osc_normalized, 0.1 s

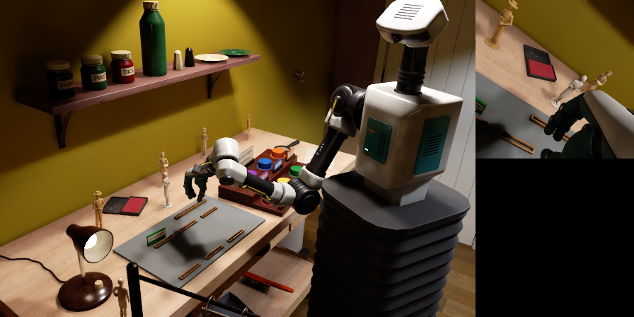R 455 -354 1014, 2 -7 -100, 40 -92 7, 16, tips 15 32 125, 24 63 126, 7 63 126, -10 40 66, -22 39 59. Base. Camera 854 738 1684, -41 -81 -42, -90 44 2

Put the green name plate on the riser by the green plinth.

[0.001, 0.003, 0.001, 0.000, 0.000, 0.000, 0.67, 0.000, 0.000, 0.000, 0.000, 0.000, 0.000, 0.000, 0.000, 0.000, 0.000, 0.000, 0.000, 0.000, 0.000, 0.000, 0.115, 0.027, -0.010]
